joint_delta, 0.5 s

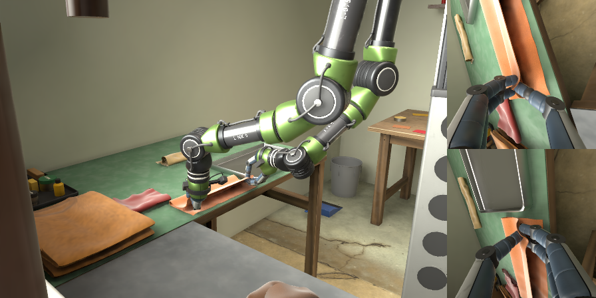R joints -50 -1 54 -99 -71 -52, 458 -78 37, 67 -24 -70, -66 24 -71, 0, tips 0 -5 146, 12 5 147, -12 5 147. L joints 3 3 69 4 -69 -51, 529 161 37, 49 -52 -70, -48 51 -71, 0, tips 0 -3 142, 12 -14 145, -12 -16 146. Torso joints 775. Base. Camera -74 1053 534, 46 -83 -30, -87 -48 -1

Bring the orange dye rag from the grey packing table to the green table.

R490502490506491506500t500516492i500487494m500486494 L502495498500506497500t500492495i500508497m500510496 B500500500
